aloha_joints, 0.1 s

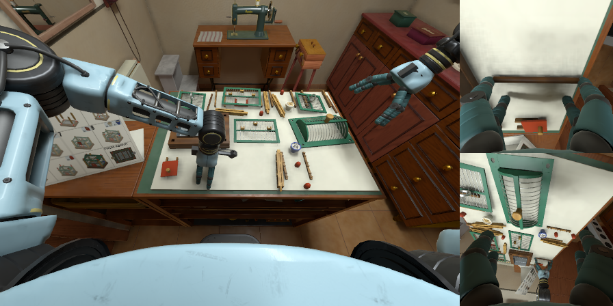R joints 99 61 -91 52 -64 101 -17, 522 -439 209, 0 45 -89, -98 -19 -9, 112, tips 19 -72 128, 19 72 128, -19 72 128, -19 -72 128. L joints 109 18 -125 112 97 -69 86, 380 92 35, 0 21 -98, -100 0 0, 112, tips 19 70 129, 19 -71 129, -19 -53 134, -19 53 135. Torso joints 713. Base. Head 0 57. Camera 124 -1 540, 54 0 -84, 1 -100 0
[1.906, 0.321, -2.188, 1.950, 1.695, -1.205, 1.495, 1.00, 0.019, 0.070, 0.129, 0.019, -0.071, 0.129, -0.019, -0.053, 0.134, -0.019, 0.053, 0.135, 1.727, 1.061, -1.590, 0.904, -1.113, 1.768, -0.295, 1.00, 0.019, -0.072, 0.128, 0.019, 0.072, 0.128, -0.019, 0.072, 0.128, -0.019, -0.072, 0.128, 0.713, 0.000, 0.000, 0.000, 0.007, 1.000]

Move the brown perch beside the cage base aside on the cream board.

[1.889, 0.317, -2.198, 1.945, 1.675, -1.191, 1.501, 0.98, 0.019, 0.058, 0.133, 0.019, -0.052, 0.135, -0.019, -0.053, 0.134, -0.019, 0.053, 0.134, 1.727, 1.062, -1.590, 0.904, -1.113, 1.768, -0.296, 1.00, 0.019, -0.072, 0.128, 0.019, 0.072, 0.128, -0.019, 0.072, 0.128, -0.019, -0.072, 0.128, 0.713, 0.000, 0.000, 0.000, 0.006, 1.000]
